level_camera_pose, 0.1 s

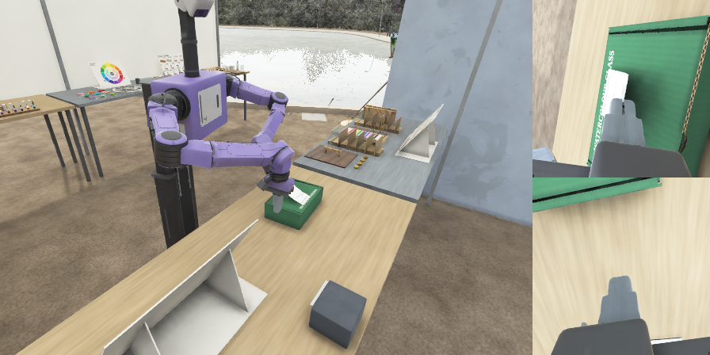R 56 597 858, 0 100 0, 87 0 -50, 0. L 97 607 1055, 51 59 -63, -53 79 31, 0. Base. Camera 1514, 1 48 88, 100 -3 0
R514649464500600500587500450000 L524652514551559437447579531000 B500500500

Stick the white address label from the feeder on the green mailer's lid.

L522658515551559437447579531000
